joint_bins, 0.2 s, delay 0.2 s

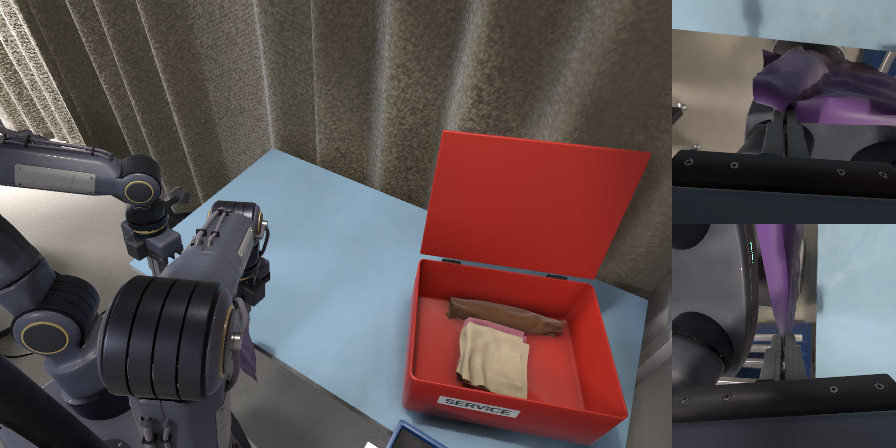R joints -61 20 -23 113 -3 70 -57, 274 -31 181, -17 -2 -99, 97 14 -17, 2. L joints -36 -5 -13 128 -15 74 39, 236 171 181, -17 -2 -99, 14 -99 0, 2. Torso joints 515. Base. Camera 66 -437 868, 53 45 -72, 65 -76 0

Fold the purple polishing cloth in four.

129 137 121 122 132 126 118 0 132 139 124 123 128 121 120 0 128 128 128 128
